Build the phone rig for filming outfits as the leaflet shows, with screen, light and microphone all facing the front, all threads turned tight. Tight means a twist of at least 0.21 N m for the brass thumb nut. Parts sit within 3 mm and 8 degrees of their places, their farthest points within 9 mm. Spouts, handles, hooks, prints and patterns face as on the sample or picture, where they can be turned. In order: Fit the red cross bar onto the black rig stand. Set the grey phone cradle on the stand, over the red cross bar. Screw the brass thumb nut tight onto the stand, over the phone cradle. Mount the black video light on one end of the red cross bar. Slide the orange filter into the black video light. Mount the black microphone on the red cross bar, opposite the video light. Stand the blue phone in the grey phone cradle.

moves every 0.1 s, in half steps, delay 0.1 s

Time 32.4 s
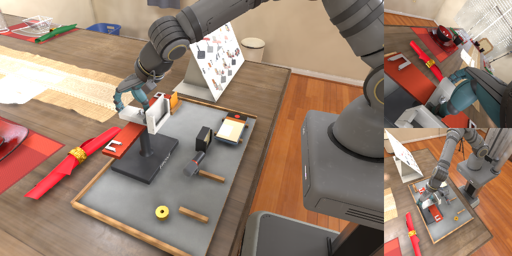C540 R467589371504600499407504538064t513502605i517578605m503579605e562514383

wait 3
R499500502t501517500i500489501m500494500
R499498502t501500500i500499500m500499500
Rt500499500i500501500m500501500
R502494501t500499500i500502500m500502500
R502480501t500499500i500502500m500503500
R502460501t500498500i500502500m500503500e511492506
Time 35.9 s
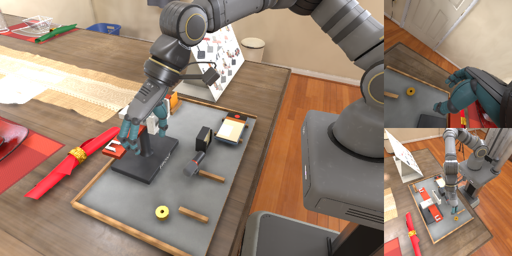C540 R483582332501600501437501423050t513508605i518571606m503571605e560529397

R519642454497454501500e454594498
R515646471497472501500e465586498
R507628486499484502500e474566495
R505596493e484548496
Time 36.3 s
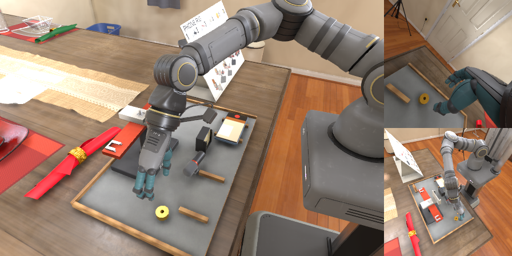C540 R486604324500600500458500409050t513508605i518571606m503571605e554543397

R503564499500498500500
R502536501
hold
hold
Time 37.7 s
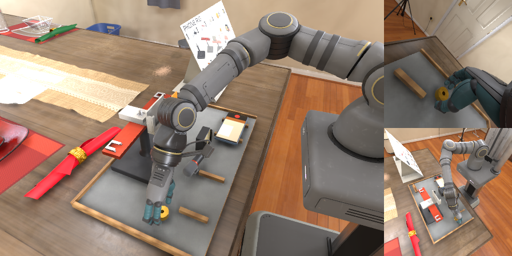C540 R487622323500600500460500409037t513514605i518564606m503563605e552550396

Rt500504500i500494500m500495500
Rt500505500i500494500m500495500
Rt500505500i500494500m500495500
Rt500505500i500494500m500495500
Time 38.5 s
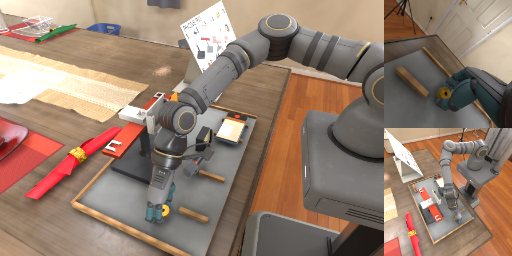C540 R487623323500600500460500409023t513519604i518554605m503556605e552550396

Rt501518496m500496498
Ri500489497m500494499
hold
Rm501494498
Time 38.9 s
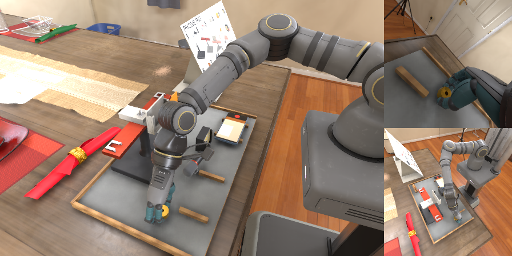C540 R487623323500600500460500409022t512520604i518555605m503556606e552550396

R500488500
R499468502
R499438502
R499404504e516460510
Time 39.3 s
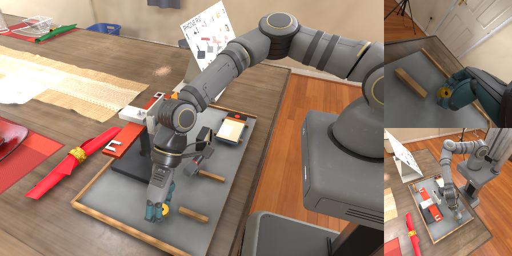C540 R486619323500600500459500409022t512520604i519554605m504556605e552548396

R498378510e516452508
R496360518e522448510
R491356531500502500500e524446509
R485358546500504500500e526452510
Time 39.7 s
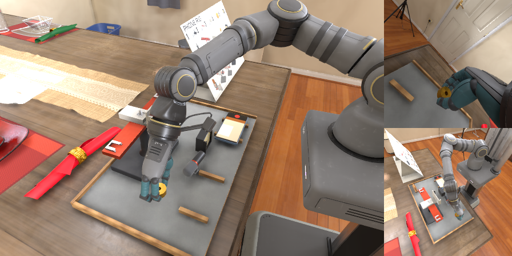C540 R486598326500600500459500409022t512520604i519554605m504556605e556540398

R478372566501508498500e526464511
R471388590501510498500e523474513
R465402608500512500500t503517496
R461412618500512500500
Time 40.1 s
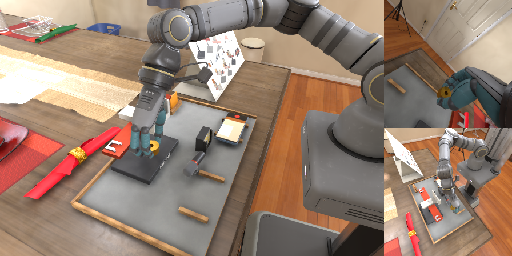C540 R481579338500600500455500411022t513520604i519554605m504556605e560535400

R460418622500512500500
R458422621500512500500
R461440613500512500500
R465470602500512500500
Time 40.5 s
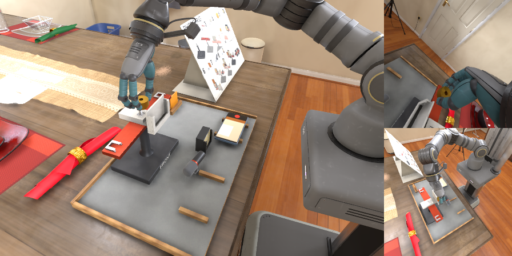C540 R474565360500600500448500415022t514520605i519554605m504556605e560533400

R472516581
R481562559500506500500
R489582536e501542520
R495578519
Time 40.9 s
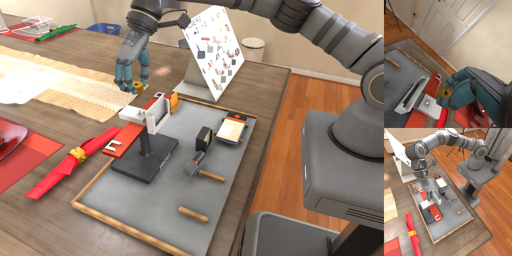C540 R471572369500600499445500416022t514520605i519554605m504556605e560537401

R499556508502502501500
R499534502
hold
hold
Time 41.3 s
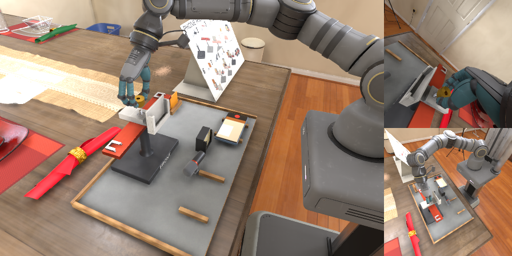C540 R470580370500600500445500417022t514520605i519554605m504556605e560540402

hold
R502500501
hold
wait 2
R501504496
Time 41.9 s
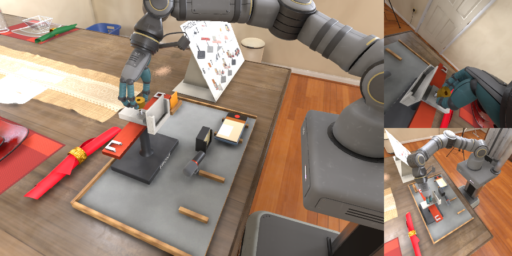C540 R471580370500600500444500417022t514520605i519554605m504556605e560540403

R502510494
R502514494
R501516496t501517495
R500516500
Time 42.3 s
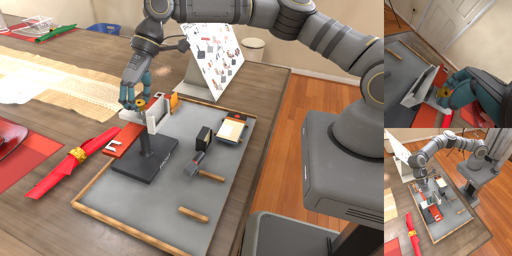C540 R471582369500600500444500417022t514520605i519554605m504556605e560541403

R500514500
hold
hold
hold
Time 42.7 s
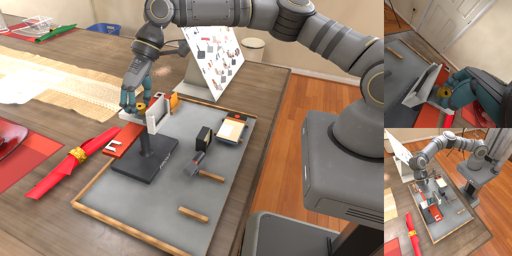C540 R471584369500600500444500417023t513520605i519555605m504556605e560541403

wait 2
R499500502t500509498i499495498m500497499
R497500503t501500500i500499500m500499500
R497500503500502500500t500499500i500501500m500501500
R497502501t500499500i500502500m500502500
R497506501t500499500i500502500m500503500
R496508499t500498500i500503500m500503500
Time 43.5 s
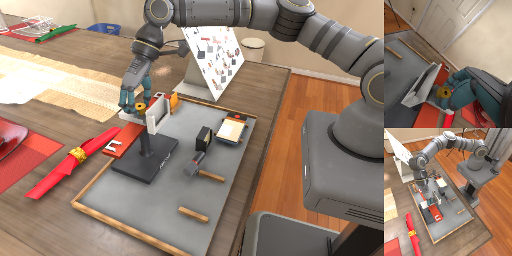C540 R470585369500600500444500417028t514517605i519557606m504558605e560541403

R494506493t499492500i500510500m500508500
R494504487t499489499i499511500m500510500
R500500470
R505500457t499498500
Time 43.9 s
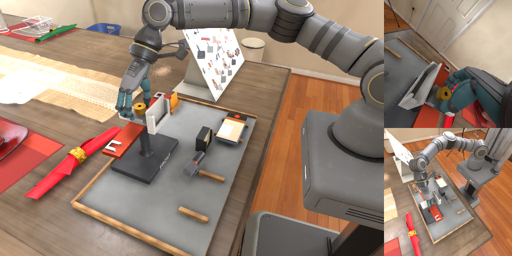C540 R470586367500600500444500417047t513508604i518567606m504567605e559542402

R500498449
R486498450t500505501
R467498462t501509500
R453500483t498512500
